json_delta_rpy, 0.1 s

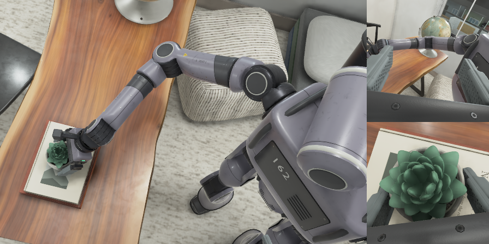R 563 -439 849, 56 -21 -81, -34 -94 1, 94. L 361 52 1273, -20 -98 -7, -97 19 16, 94. Camera 613 -17 2142, -31 -24 -92, -84 53 15

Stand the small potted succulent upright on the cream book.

{"right": {"position": {"x": -1.7, "y": 0.7, "z": 2.5}}}
